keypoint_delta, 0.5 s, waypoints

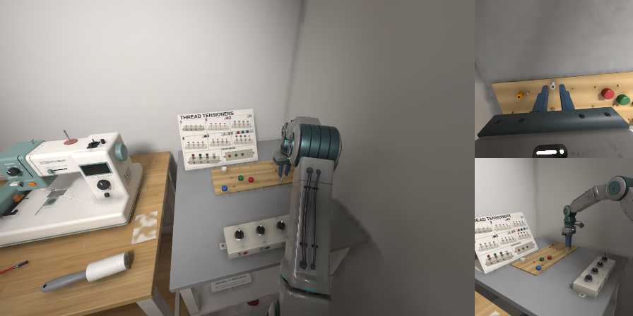R 221 562 674, -1 100 0, -97 -1 -23, 22. Base. Camera 633, 0 57 82, 100 0 0

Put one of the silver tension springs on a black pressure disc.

R500517511500500502500500502 B500500500
